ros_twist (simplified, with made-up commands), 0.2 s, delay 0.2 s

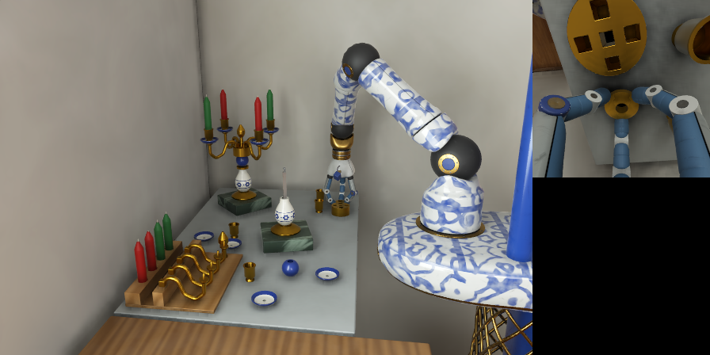R 349 -365 817, 1 0 -100, 83 -56 1, 32, tips 0 -22 146, 20 11 146, -23 14 146. Base. Camera 258 1178 1395, 21 -93 -30, -98 -21 -3

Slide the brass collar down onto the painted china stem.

twist: {linear: {x: 0.055, y: 0.124, z: 0.227}, angular: {x: 0.01, y: 0.03, z: 0.07}}
gripper: {position: 0.017}
thumb: {thumb_x: 0.000, thumb_y: 0.000, thumb_z: 0.000}
index: {index_x: 0.000, index_y: 0.000, index_z: 0.000}
middle: {middle_x: 0.000, middle_y: 0.000, middle_z: 0.000}
cmd_vel: {linear: {x: 0.000, y: 0.000}, angular: {z: 0.00}}
